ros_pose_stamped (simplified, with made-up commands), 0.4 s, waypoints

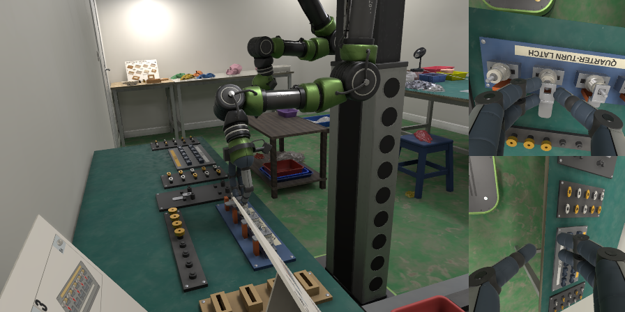R 224 -198 189, 47 7 -88, 87 12 48, 26, tips 0 -22 145, 12 21 147, -12 21 147. L 437 240 74, 0 -4 -100, 1 100 -4, 14, tips 0 17 145, 12 -14 147, -12 -15 147. Base. Camera 707 1006 450, -30 -90 -31, -94 33 -6
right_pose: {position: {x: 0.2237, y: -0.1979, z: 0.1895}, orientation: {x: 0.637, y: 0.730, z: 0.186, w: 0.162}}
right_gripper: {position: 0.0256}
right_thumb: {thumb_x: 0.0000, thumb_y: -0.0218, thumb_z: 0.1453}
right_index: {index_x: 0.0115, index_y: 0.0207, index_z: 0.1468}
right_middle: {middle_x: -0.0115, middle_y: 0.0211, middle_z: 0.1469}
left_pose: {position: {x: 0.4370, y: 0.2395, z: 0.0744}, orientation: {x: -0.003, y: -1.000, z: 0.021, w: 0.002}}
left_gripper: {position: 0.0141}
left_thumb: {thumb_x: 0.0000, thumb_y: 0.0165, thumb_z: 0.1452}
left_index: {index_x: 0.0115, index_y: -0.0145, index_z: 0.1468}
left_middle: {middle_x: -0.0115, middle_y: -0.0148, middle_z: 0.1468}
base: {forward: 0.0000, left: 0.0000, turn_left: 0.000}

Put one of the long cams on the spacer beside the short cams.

right_gripper: {position: 0.0255}
right_index: {index_x: 0.0115, index_y: 0.0204, index_z: 0.1467}
right_middle: {middle_x: -0.0115, middle_y: 0.0208, middle_z: 0.1469}
left_pose: {position: {x: 0.4371, y: 0.2388, z: 0.0664}, orientation: {x: 0.001, y: -1.000, z: 0.030, w: 0.000}}
left_gripper: {position: 0.0000}
left_thumb: {thumb_x: 0.0000, thumb_y: 0.0060, thumb_z: 0.1414}
left_index: {index_x: 0.0115, index_y: -0.0063, index_z: 0.1438}
left_middle: {middle_x: -0.0115, middle_y: -0.0058, middle_z: 0.1437}
